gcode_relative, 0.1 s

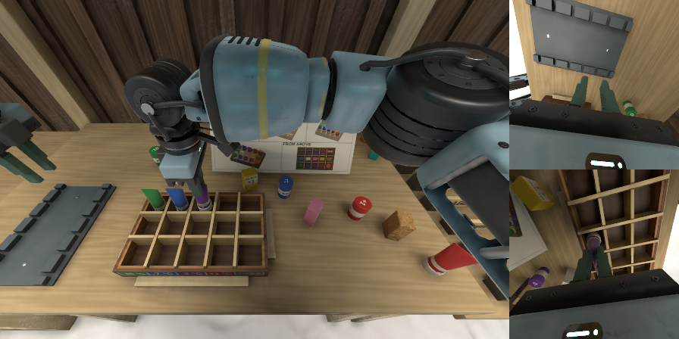R 458 121 104, -1 0 -100, -100 0 1, 12. L 469 439 146, -1 -1 -100, 100 -1 -1, 24. Base. Head 0 47. Camera 215 0 423, 68 0 -73, 0 -100 0

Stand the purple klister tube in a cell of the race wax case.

T1 G91 G1 X-0.1 Y0.5 Z-5.2 A0.0 B0.0 C0.0 S9.8
